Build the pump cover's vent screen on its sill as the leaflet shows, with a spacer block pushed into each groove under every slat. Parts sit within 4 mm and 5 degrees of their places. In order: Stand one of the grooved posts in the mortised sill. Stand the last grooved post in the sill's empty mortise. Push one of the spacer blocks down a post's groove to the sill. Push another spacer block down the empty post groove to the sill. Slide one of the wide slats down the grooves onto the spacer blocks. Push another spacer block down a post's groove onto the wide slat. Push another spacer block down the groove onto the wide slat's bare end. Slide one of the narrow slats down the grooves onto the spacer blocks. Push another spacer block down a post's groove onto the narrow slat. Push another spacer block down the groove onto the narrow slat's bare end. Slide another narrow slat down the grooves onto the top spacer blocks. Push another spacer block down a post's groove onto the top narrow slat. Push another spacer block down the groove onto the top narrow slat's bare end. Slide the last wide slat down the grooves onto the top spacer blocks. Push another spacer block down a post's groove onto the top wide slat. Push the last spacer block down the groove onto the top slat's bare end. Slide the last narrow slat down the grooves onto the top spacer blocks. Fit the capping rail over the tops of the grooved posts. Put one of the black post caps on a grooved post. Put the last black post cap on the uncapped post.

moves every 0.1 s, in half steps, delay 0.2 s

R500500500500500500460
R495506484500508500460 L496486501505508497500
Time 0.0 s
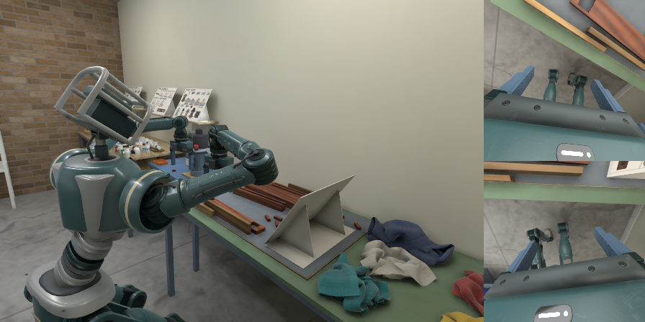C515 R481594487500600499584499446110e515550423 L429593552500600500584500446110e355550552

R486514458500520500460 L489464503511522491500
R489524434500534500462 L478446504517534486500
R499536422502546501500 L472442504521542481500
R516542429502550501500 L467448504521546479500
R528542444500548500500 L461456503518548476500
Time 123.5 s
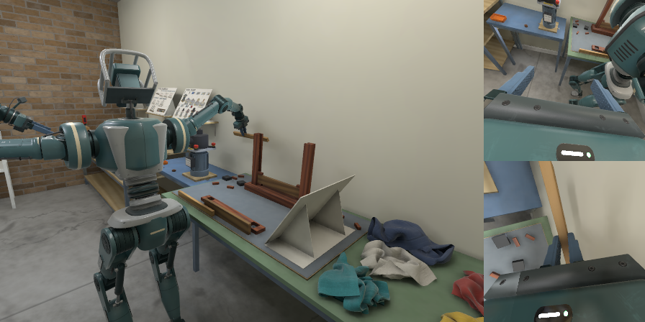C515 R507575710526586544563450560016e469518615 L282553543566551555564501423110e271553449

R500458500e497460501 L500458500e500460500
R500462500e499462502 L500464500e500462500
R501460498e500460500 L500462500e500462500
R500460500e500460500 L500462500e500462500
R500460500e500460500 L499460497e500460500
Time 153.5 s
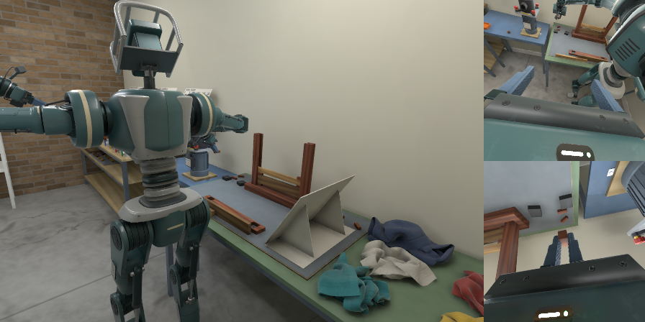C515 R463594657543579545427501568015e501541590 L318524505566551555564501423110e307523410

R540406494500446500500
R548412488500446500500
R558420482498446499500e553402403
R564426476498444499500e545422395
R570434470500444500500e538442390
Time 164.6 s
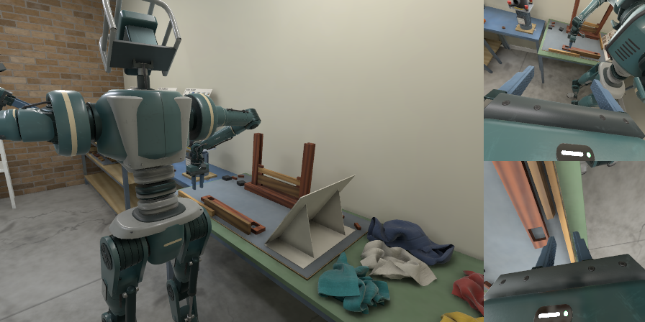C515 R448626566501600501426501433034e511532563 L321524480566551555564501423110e311523385

R490542512
R487554515
R487554515
R490546513
R493532510
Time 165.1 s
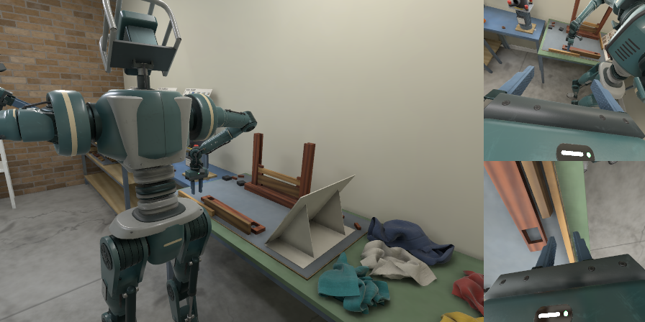C515 R445635568501600500426501433034e507536566 L321524480566551555564501423110e311523385

R496516505
R497506501
hold
hold
hold
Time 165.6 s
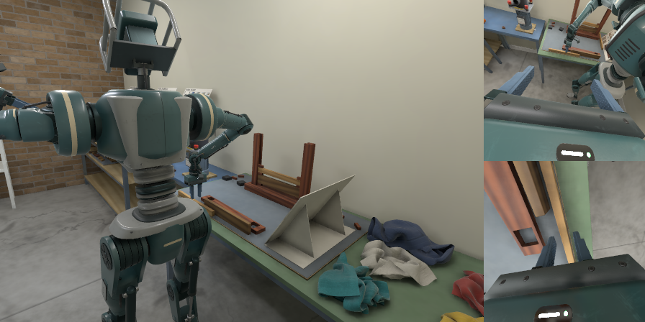C515 R444641570501600500426501433034e502540568 L321524480566551555564501423110e311523385

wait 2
R499514504
R495532509
R493540508
R491538508
R493534508
R493528508
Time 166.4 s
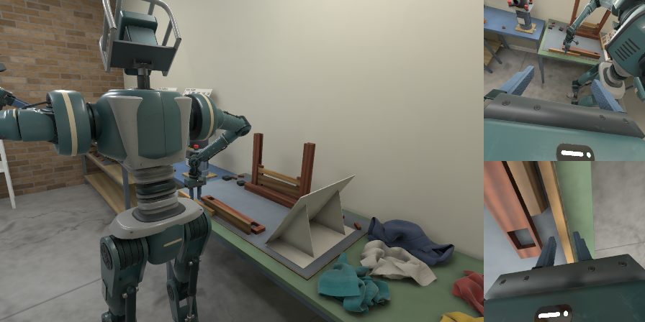C515 R443646571501600500426501433034e499543569 L321524480566551555564501423110e311523385

R496516505
hold
hold
R499500497500500500466
R500500500
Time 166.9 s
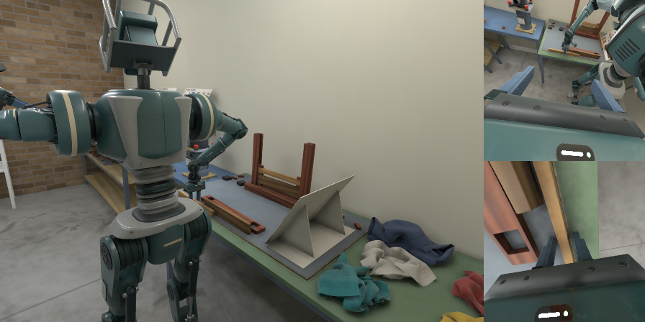C515 R442652573501600500426501433034e496546570 L321524480566551555564501423110e311523385

R500500500
hold
hold
hold
hold
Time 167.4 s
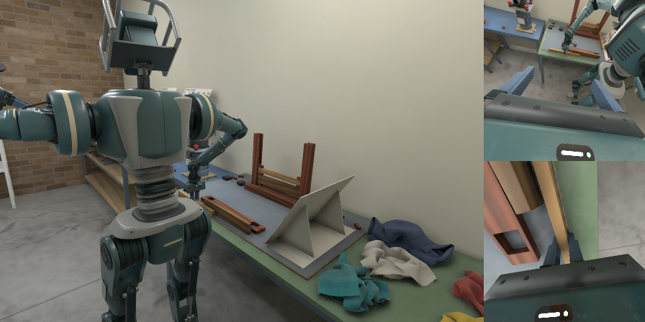C515 R442652573501600500426501433016e496546570 L321524480566551555564501423110e311523385

hold
R500474500
R499446497
R501420496
R508408494
R527402500
R546408506
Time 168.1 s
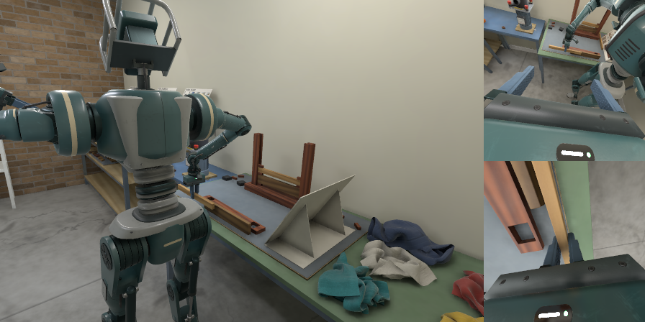C515 R442640572501600501426501433016e500541569 L321524480566551555564501423110e311523385

R564416509
R576426513
R583434517
R586442519e559464426
R588446519501500498500e554472420
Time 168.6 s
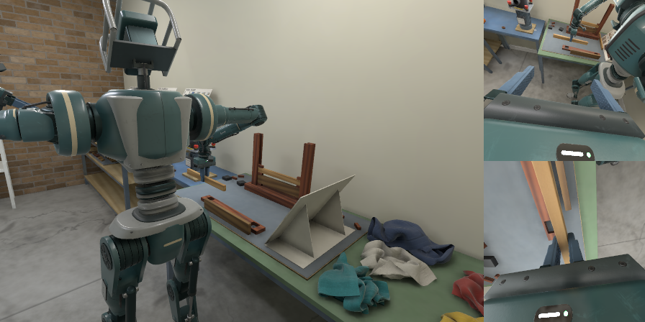C515 R458616574501600500426501433016e518527557 L321524480566551555564501423110e311523385

R590446520
R592444520
R588442519
R587440517500498500500
R588440515
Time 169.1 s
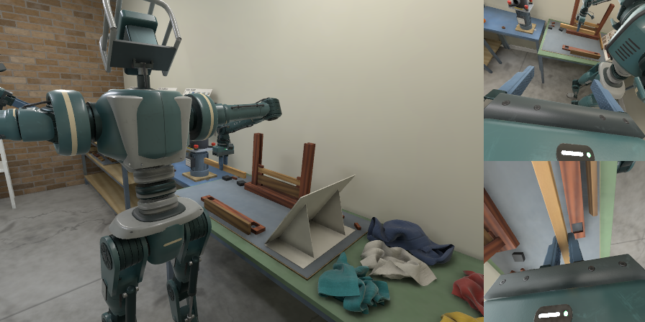C515 R482601579502600500426501433016e532518535 L321524480566551555564501423110e311523385

R588438513e514490442
R586438512e509492450
R582436511e507494458
R583432509
R581432509
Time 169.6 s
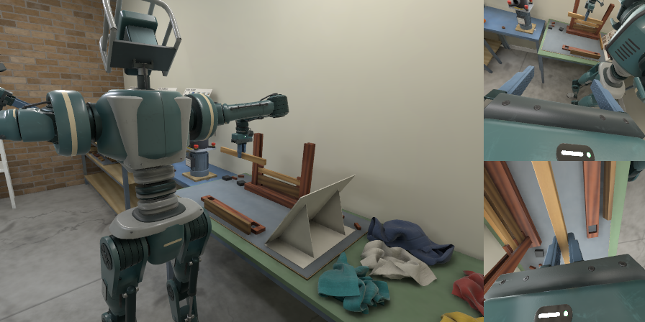C515 R506584582501600500427501432016e537514518 L322524480566551555564501423110e311523385

R582432507
R582430507
R582430507
R580430504e498492499
R582430505
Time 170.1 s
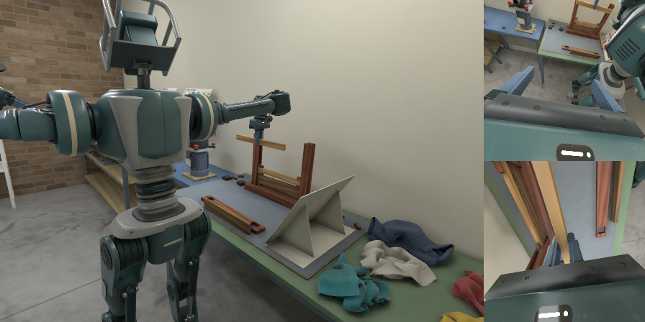C515 R527565584501600499427500432016e537511510 L321524480566551555564501423110e311523385

R579438503
R576446505
R562462503
R546478502
R525492501
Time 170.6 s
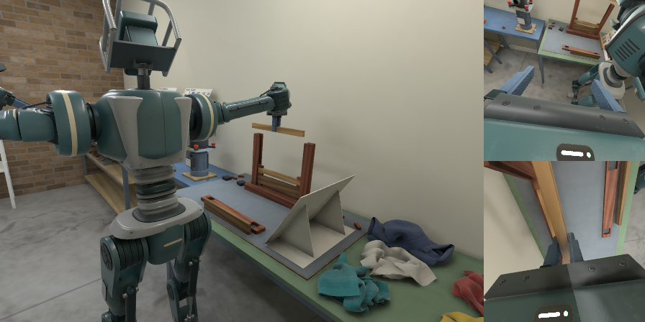C515 R547550585501600499426500432016e536507512 L321524480566551555564501423110e311523385

R508498500
hold
hold
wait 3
R503502518509500492500
R510508536518500483500
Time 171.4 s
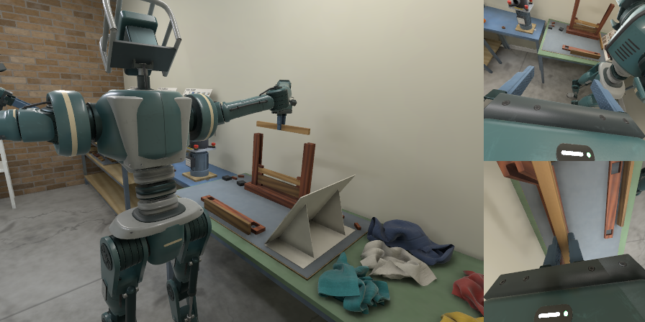C515 R553547585501600499426500432016e536506514 L321524480566551555564501423110e311523385

R515512553526500477500
R516512562532500472500
R516514562532500470500e504514493
R514516555529500473500e505516497
R509526538520500483500
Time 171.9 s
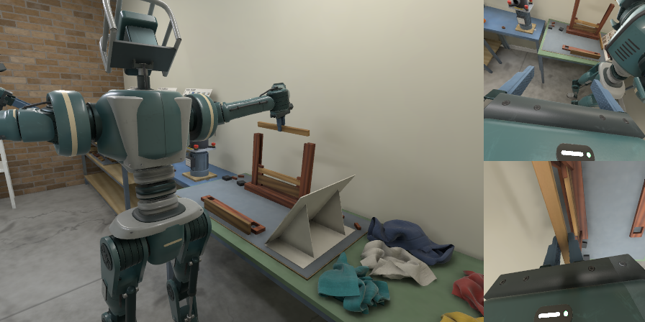C515 R556549595518597516429524434016e536507513 L322524480566551555564501423110e311523385

R506536521511500491500
R502534507
R500526500501500498500
R504514495
R507506492
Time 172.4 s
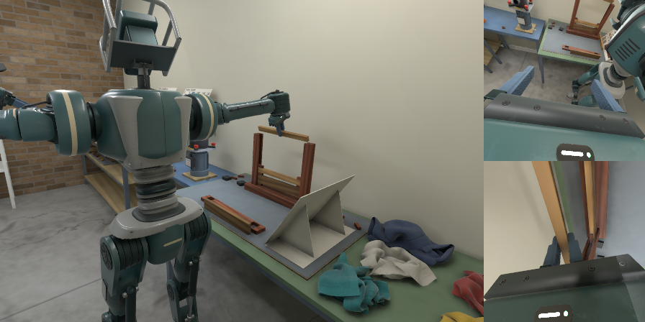C515 R559558604531590531434544440016e537511512 L322524480566551555564501423110e311523385

R506506494497500497500
R501508498495500496500
R492508498492500500500
R489504495489500507500
R491502495484500518500
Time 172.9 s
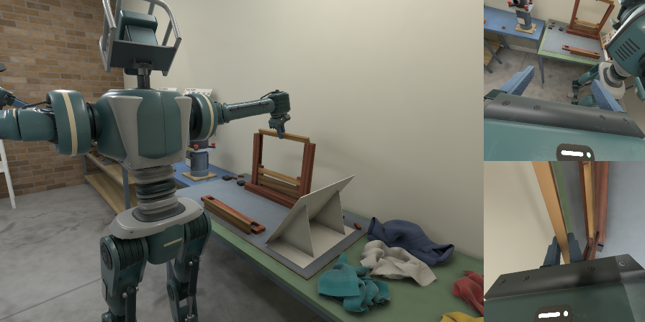C515 R559560603533590529434544438016e537511512 L321524480566551555564501423110e311523385

R496504499478500524500
R499508502475500526500
R501510503475500526500
R501516503476500524500
R501522503479500521500
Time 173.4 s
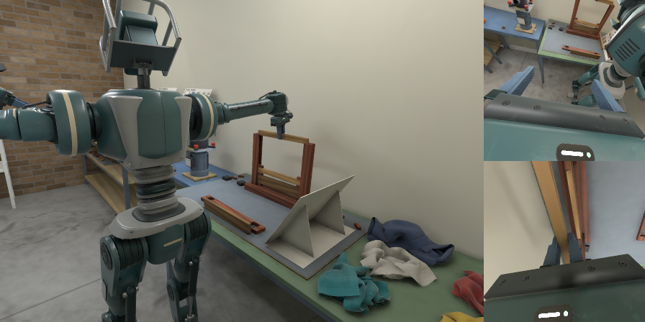C515 R558562602515598511428518433016e536511521 L322524480566551555564501423110e311523385

R501516503488500513500
hold
hold
hold
R500526500e503516497
